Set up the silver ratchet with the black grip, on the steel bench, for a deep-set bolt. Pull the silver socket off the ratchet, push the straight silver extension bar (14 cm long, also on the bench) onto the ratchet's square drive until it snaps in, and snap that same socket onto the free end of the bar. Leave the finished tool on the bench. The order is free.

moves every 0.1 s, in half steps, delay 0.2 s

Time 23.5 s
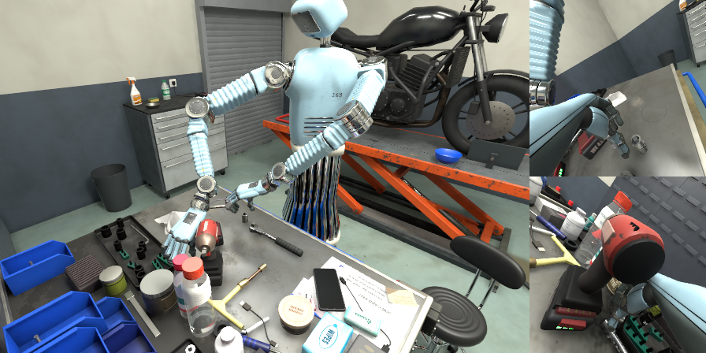C527 R433659422497600502460500409035t516563627i525615627m506615627r489616623l472619606e437561509 L475651485502599510599500485046t516442628i525380627m506380627r489379623l472376606e566556465

hold
L500498500
R504498501
R506496502
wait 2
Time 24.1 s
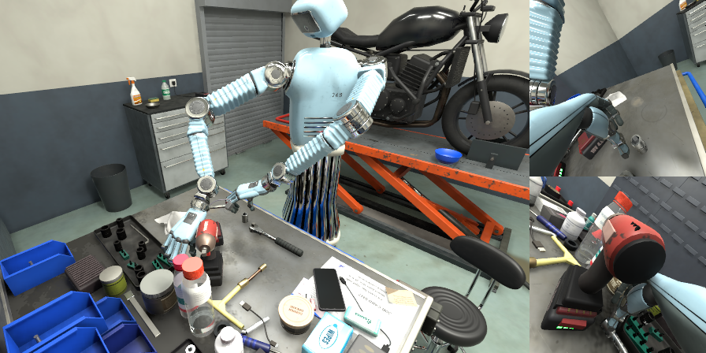C527 R434658422496600502459500409035t516563627i525615627m506615627r489616623l472619606e436561509 L475651484502599510599500485046t516442628i525380627m506380627r489379623l472376606e566556465

hold
R498514506r500499500 L500514515
R494528509 L500530528
R496536509 L499544525
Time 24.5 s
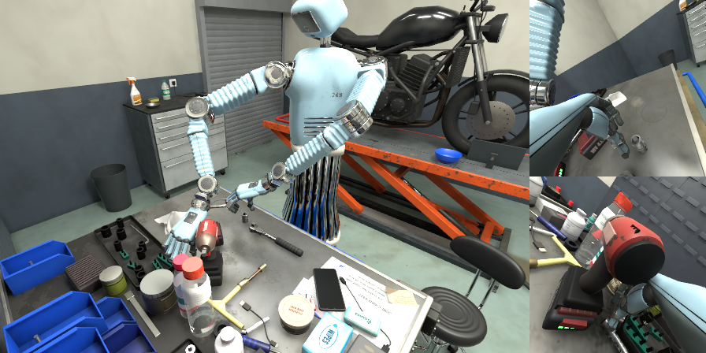C527 R434659422496600502460500409035t516563627i525615627m506615627r489616623l472619606e437562510 L475652486502599511599500485046t516442628i525380627m506380627r489379623l472376606e566557466

R498534506e513524494 L499550513
R500528500 L500546506
R501518498t500505499i500494500m500494500r500494500l500494500 L501538503
Rt500509501i500489500m500490500r500490500l500489500 L502528501
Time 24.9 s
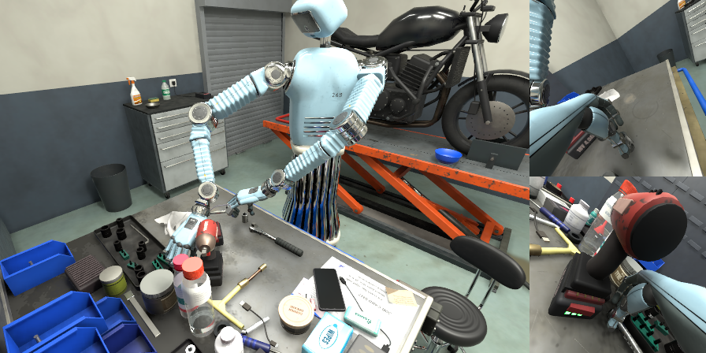C527 R433667423497600502460500409035t516563627i525615627m506615627r489616623l472619606e439567509 L475662489502599511599500485046t516442628i525380627m506380627r489379623l472376606e565566471

Rt500508501i500498500m500499500r500495500l500494500 L502518501
Rt501510498i499493499m500496499r500494500l500494500
Rt501518494i498488497m500493498r500498500l500498500
Rt500500499i500496500m500495500
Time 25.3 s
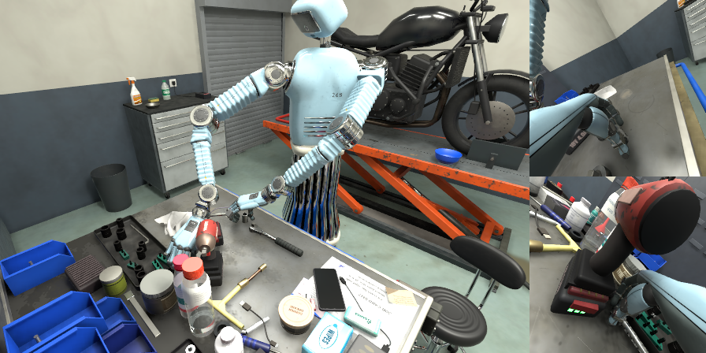C527 R433668423497600502460500409020t516572628i525609627m507610627r489608623l472610606e440568509 L475666490502599511599500485046t516442628i525380627m506380627r489379623l472376606e564569474

R502500501t500498501m500499500r500497500l500497500
Rt501505499i500497499m500495498
Rt501517495i499491498m500493498
Rt501514496i499492498m500494498
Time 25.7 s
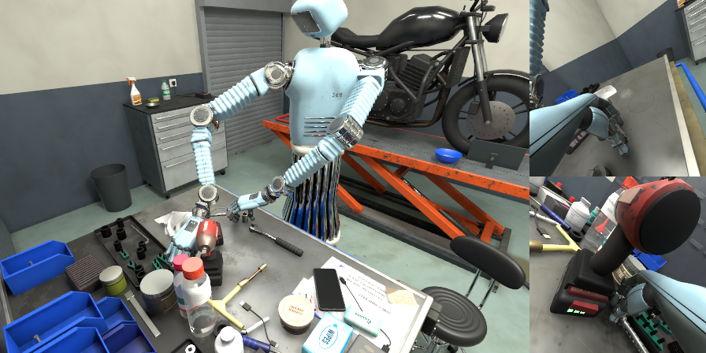C527 R433668423496600502459500409014t517575627i525604627m506608627r489604623l472606606e440568509 L475666489502599510599500485046t516442628i525380627m506380627r489379623l472376606e564569474

Rt500507498i499495500r500498500l500498500
R500498500t500501499i499498500m500495499l500499500 Lt500495499i500506500m500506500r500506500l500506500
R500492500t500501499i500499500m500498500r500499500 Lt500489499i500512500m500512500r500512500l500512500
R501484503t500500499i500502500m500501500r500502500l500502500 Lt500488501i500512500m500512500r500512500l500512500
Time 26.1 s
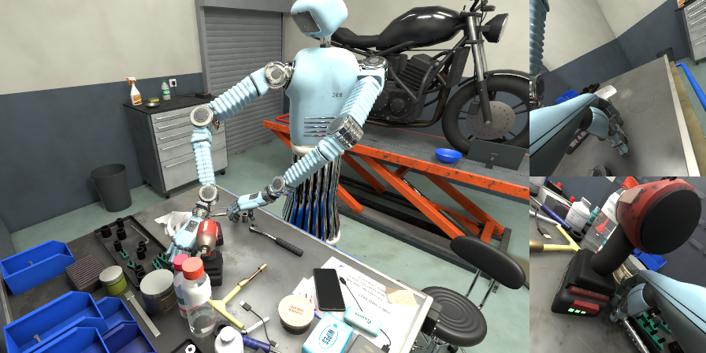C527 R433668423497600502460500409011t516577627i524601627m506609627r489603623l472605606e440568509 L475666489502599510599500485044t516442628i525381627m506381627r489380623l472377606e564569474

R505480509t500495501i500501501m500499500r500499500l500501500 Lt500488499i500512500m500512500r500512500l500512500
R512484518t500502500i500496500m500496499r500498499l500498500 Lt500494500i500506500m500500501r500506500l500505500
R517490528500504500500t501508498i499492499m500494499 Lt500492497i500503499m500501499
R518500535500510500500t500500499i500503500m500496500r500503500l500503500 Lt501483496i499507498m500504498
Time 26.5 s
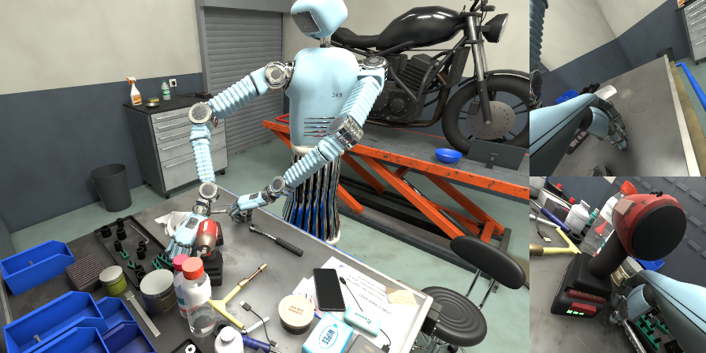C527 R434665425496600502459500409014t516574627i525601627m506608627r489602623l472605606e438565511 L475666489502599511599500485020t516429627i525394627m506392628r489395623l472392606e564569474

R516508534502518501500i500507501 Lm500506498
R513512527502520501500 Li499510498m500508498r500501500l500501500
Rt500496500 L500500500t502488494
Lt502483493i498515497m500513498r500506500l500507500
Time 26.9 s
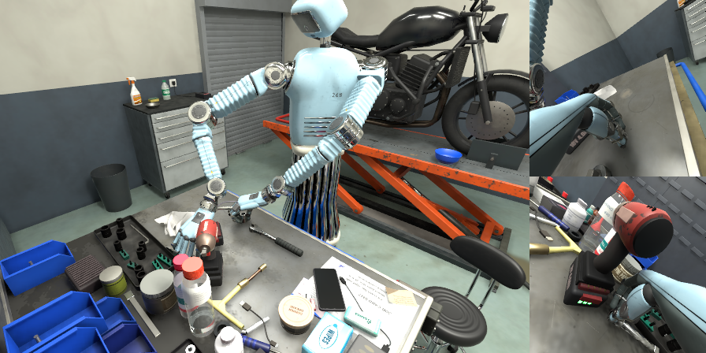C527 R437665432496600502449500414014t516574626i524604627m507605627r489605623l472608606e438566514 L475666489502599510599500485016t516425627i525394627m506391627r489395623l472392606e564569474

Rt500498500 Lt502484493i498514497
R500500500500500500500m500498500
hold
hold
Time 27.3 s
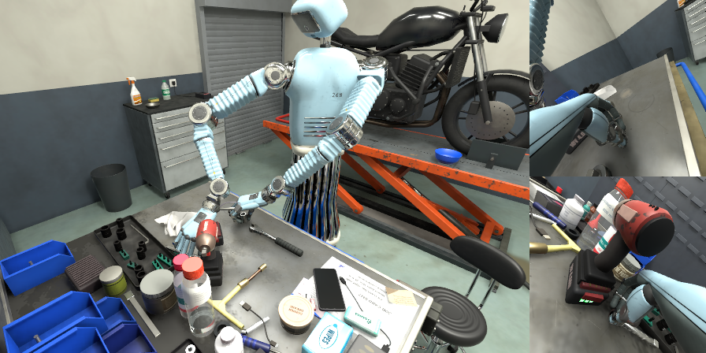C527 R437665432496600502448500414016t516572626i524605628m507605627r489605623l472608606e438567514 L475666489502599510599500485015t516426627i525396627m507392628r489401623l472399606e564569474

R502500501t500501500
hold
Rt500497503i500507500m500507500r500508500l500507500 Lt503481493
Rt501493500m500508500
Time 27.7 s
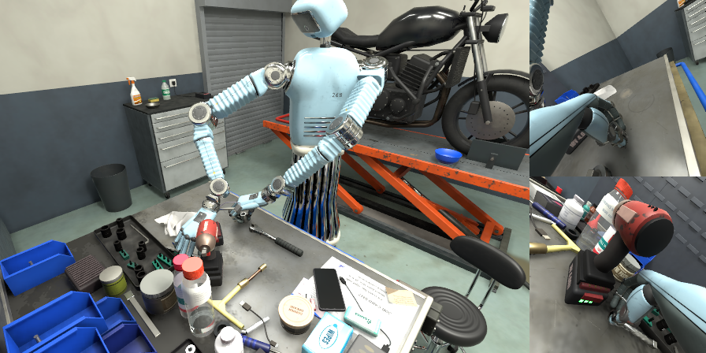C527 R437665432496600502448500414016t516572626i524605628m507604627r489605623l472608606e438566514 L475666489502599510599500485015t516426627i525396627m507393628r489401623l472399606e564569474

Rt501495498m500508500r500506500
Rt501499498m500503500
hold
Rt500499499m500499500
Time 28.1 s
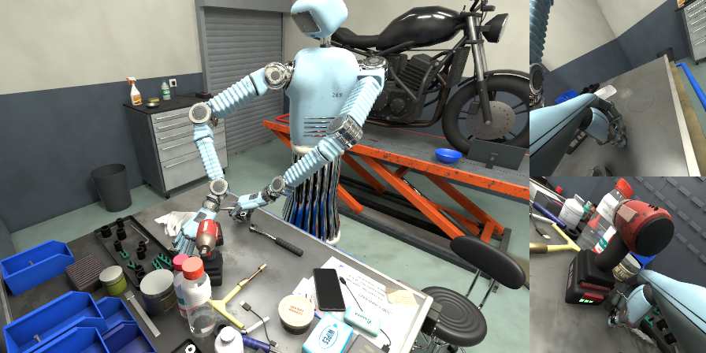C527 R437665432496600502448500414029t517567628i524611628m507613627r489612623l472615606e438567514 L475666489502599510599500485015t516426627i525396627m507392628r489401623l472399606e564569474

hold
hold
R497498501498500499500
R491494507493498495500
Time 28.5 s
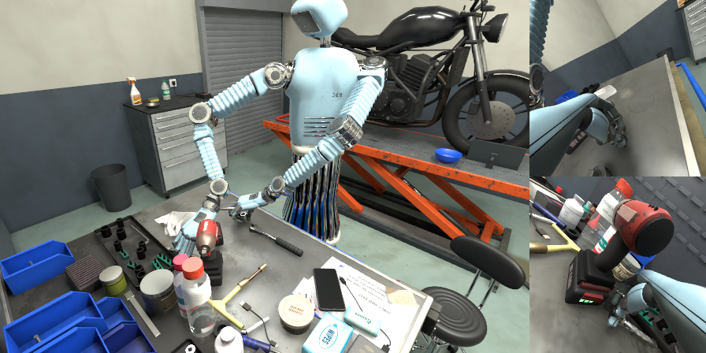C527 R437665432496600502448500414029t516566627i524611628m507612627r489612623l472615606e438567514 L475666489502599510599500485015t516426627i525396627m507392628r489401623l472399606e564569474

R480492513487496489500
R471492519481496484500
R468494522475496482500
R468500522476494480500
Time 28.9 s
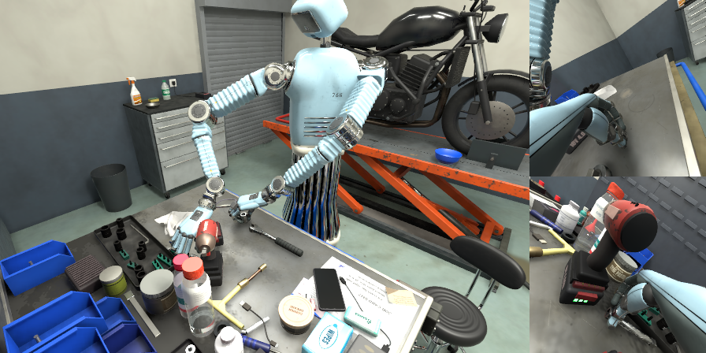C527 R432664434505599491450495413029t516566627i524611628m507612627r489612623l472615606e436566520 L475666489502599510599500485015t516426627i525396627m507392628r489401623l472399606e564569474

R468508522480496481500
R473514519
R483516515
R496514511503500499500
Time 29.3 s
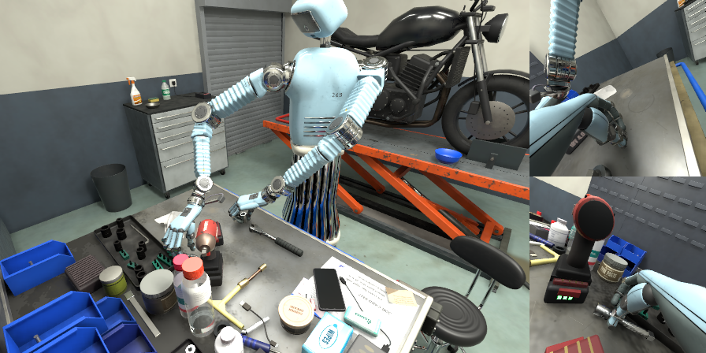C527 R427665437516597480452490413029t516566627i524611628m507612627r489611622l472615606e438572532 L475666489502599510599500485015t516426627i525396627m507392628r489401623l472399606e564569474

R501512513508502497500
R505512515509502493500r499502501
R507510516509502493500
R510512519511500494500
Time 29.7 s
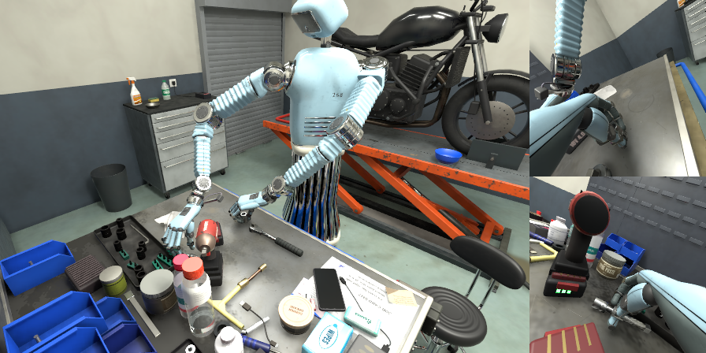C527 R427665440518597483451494413030t516566627i524611628m507613627r489613623l472615606e437570532 L475666489502599510599500485015t516426627i525396627m507392628r489401623l472399606e564569474

R509512516511500494500
hold
hold
Rr500499500
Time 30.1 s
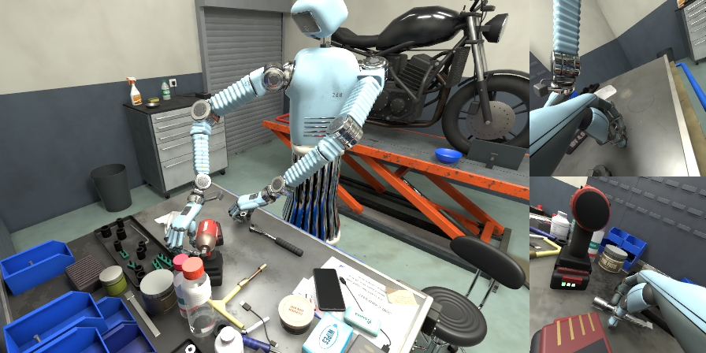C527 R428667443521597488451500413029t516566627i524611628m507612627r488613623l472615606e436567531 L475666489502599510599500485015t516426627i525396627m507392628r489401623l472399606e564569474

R502498501
hold
hold
hold
